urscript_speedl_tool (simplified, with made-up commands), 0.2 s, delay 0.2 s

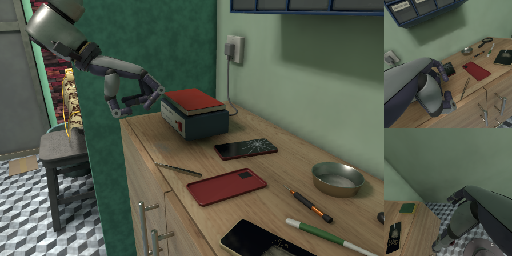R -162 91 100, 50 77 39, 23 31 -92, 106, tips 16 -12 136, 28 115 137, 5 116 138, -18 116 134. L -117 218 578, 25 94 -21, -94 18 -31, 7, tips 17 -30 113, 25 -71 114, 5 -36 99, -11 -31 88. Camera 337, -1 39 92, 100 2 0

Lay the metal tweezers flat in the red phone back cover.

right: speedl(in_tool([0.000, 0.000, 0.000, 0.00, 0.00, 0.00]), a=5)
right: rq_move(0)
right: set_thumb([0.000, 0.000, 0.000])
right: set_index([0.000, 0.000, 0.000])
right: set_middle([0.000, 0.000, 0.000])
right: set_ring([0.000, 0.000, 0.000])
left: speedl(in_tool([0.012, -0.027, 0.040, -0.02, -0.06, 0.73]), a=5)
left: rq_move(237)
left: set_thumb([0.000, 0.000, 0.000])
left: set_index([0.000, 0.000, 0.000])
left: set_middle([0.000, 0.000, 0.000])
left: set_ring([0.000, 0.000, 0.000])
